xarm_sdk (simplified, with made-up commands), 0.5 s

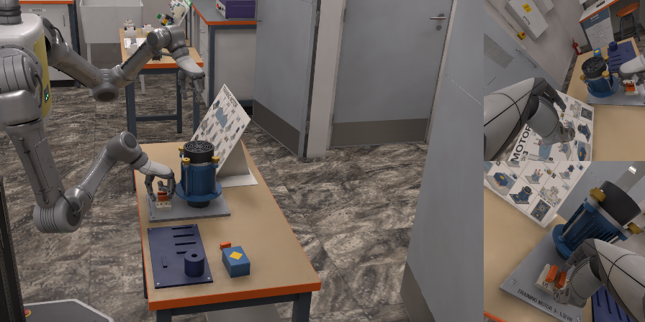R 460 1 48, 7 -3 -100, 100 -3 7, 24, tips 13 19 134, 17 73 135, 7 47 73, -11 45 65. L 588 254 306, 0 -1 -100, -62 78 -1, 26, tips 14 -22 134, 16 -80 135, 7 -47 80, -11 -43 71. Base. Camera 335 -1644 963, 21 88 -43, 98 -22 4
right.set_servo_cartesian([459.8, 1.4, 48.0, 176.1, 1.5, 88.1])
right.set_gripper_position(197)
right.move_thumb(13.5, 19.4, 134.1)
right.move_index(17.0, 72.6, 134.6)
right.move_middle(6.9, 46.7, 72.9)
right.move_ring(-10.6, 45.0, 65.2)
left.set_servo_cartesian([588.3, 253.7, 306.1, -179.7, -0.2, -141.4])
left.set_gripper_position(214)
left.move_thumb(13.8, -21.5, 134.2)
left.move_index(16.5, -80.4, 135.4)
left.move_middle(6.5, -47.2, 80.0)
left.move_ring(-10.6, -43.3, 71.3)
base.move(0.0, 0.0, 0.0)

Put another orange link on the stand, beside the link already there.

right.set_servo_cartesian([455.8, 0.2, 65.9, 176.2, 1.5, 88.1])
right.set_gripper_position(236)
right.move_thumb(13.5, 22.8, 134.1)
right.move_index(15.8, 89.2, 135.3)
right.move_middle(6.9, 46.5, 79.2)
right.move_ring(-10.6, 43.5, 70.6)
left.set_servo_cartesian([589.2, 253.8, 305.6, -179.7, -0.2, -141.4])
left.set_gripper_position(213)
left.move_thumb(13.7, -21.6, 134.2)
left.move_index(16.1, -79.8, 135.4)
left.move_middle(6.3, -47.5, 79.5)
left.move_ring(-10.6, -43.3, 71.1)
base.move(0.1, 0.0, 0.0)
